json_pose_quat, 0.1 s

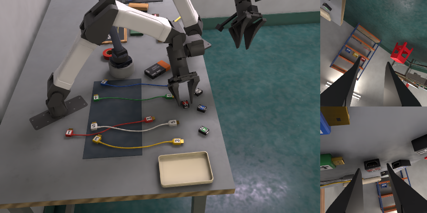R 310 71 17, 67 -24 -70, 36 93 3, 42. L 292 355 120, 74 -42 -53, 26 90 -36, 42. Camera 933 -451 805, -59 39 -71, 59 81 -4
{"right": {"position": [0.310, 0.071, 0.017], "rotation": [0.383, 0.177, 0.905, -0.056], "gripper": 0.042}, "left": {"position": [0.292, 0.355, 0.120], "rotation": [0.431, 0.036, 0.873, -0.224], "gripper": 0.042}}

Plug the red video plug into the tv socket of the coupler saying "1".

{"right": {"position": [0.311, 0.066, 0.046], "rotation": [0.383, 0.135, 0.913, -0.036]}, "left": {"position": [0.295, 0.318, 0.118], "rotation": [0.378, 0.067, 0.897, -0.218]}}
